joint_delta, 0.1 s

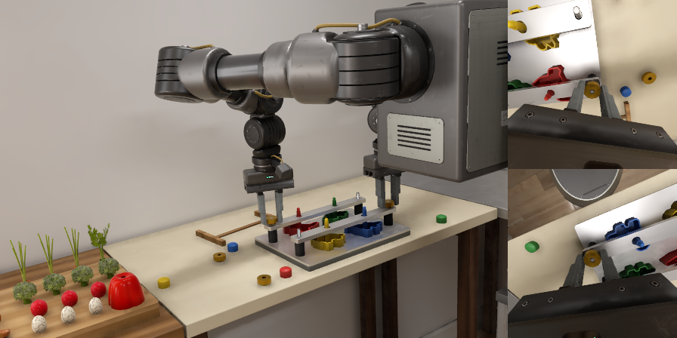R joints 99 6 -122 124 -59 -9 -150, 371 -92 918, 0 0 -100, 13 99 0, 30. L joints 91 26 -109 107 -72 -4 148, 477 185 918, 0 0 -100, 38 92 0, 27. Torso joints 797. Base. Camera -558 850 1347, 83 -50 -24, -53 -84 -8

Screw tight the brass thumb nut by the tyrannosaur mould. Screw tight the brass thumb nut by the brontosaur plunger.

R501500501500500501497486 L500502500498500501499492 B500500500
